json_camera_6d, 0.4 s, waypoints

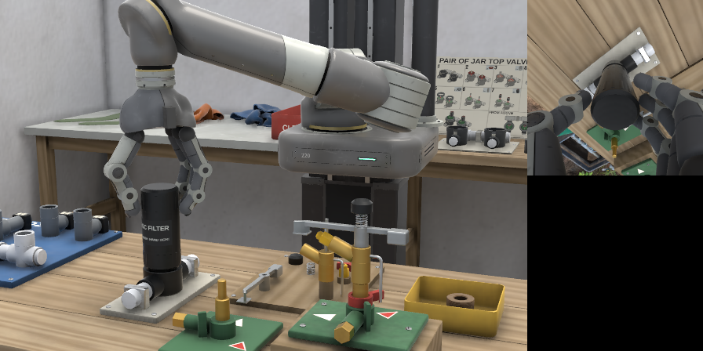R -162 37 1263, 1 98 21, 89 -10 44, 66, tips 0 -45 176, 30 33 178, 0 44 178, -30 31 178. Camera 456, -1 -98 -21
{"arm": {"position": [-0.162, 0.037, 1.263], "rotation": [-0.453, -0.182, 0.873, 0.891, -0.104, 0.441], "gripper": 0.066, "thumb": [0.000, -0.045, 0.176], "index": [0.030, 0.033, 0.178], "middle": [0.000, 0.044, 0.178], "ring": [-0.030, 0.031, 0.178]}}

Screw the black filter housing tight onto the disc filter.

{"arm": {"position": [-0.161, 0.037, 1.263], "rotation": [-0.906, -0.078, 0.416, 0.423, -0.191, 0.886], "gripper": 0.065, "thumb": [0.000, -0.045, 0.176], "index": [0.030, 0.044, 0.178], "middle": [0.000, 0.043, 0.178], "ring": [-0.030, 0.043, 0.178]}}
